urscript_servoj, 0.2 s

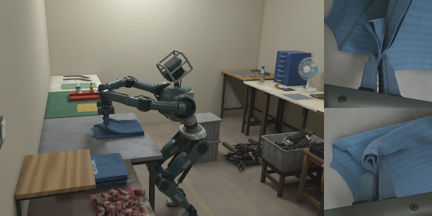R joints 107 15 -105 64 -69 90 -42, 555 -88 897, -4 0 -100, -100 4 4, 5. L joints 102 15 -95 60 102 -97 -48, 566 96 899, -4 2 -100, -100 5 4, 5. Torso joints 242. Base. Camera 793 2140 1639, -28 -91 -29, -96 29 2
servoj([1.8757, 0.2672, -1.8265, 1.1122, -1.2006, 1.5749, -0.7279]) # right
rq_move(244) # right
servoj([1.7863, 0.2602, -1.6609, 1.0462, 1.7823, -1.6858, -0.8348]) # left
rq_move(244) # left
set_torso([0.242])
set_base([0.000, 0.000, 0.0000])

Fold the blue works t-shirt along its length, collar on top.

servoj([1.8389, 0.2479, -1.8399, 1.0671, -1.2341, 1.5329, -0.7543]) # right
rq_move(246) # right
servoj([1.7493, 0.2327, -1.6693, 0.9856, 1.7448, -1.6419, -0.8721]) # left
rq_move(246) # left
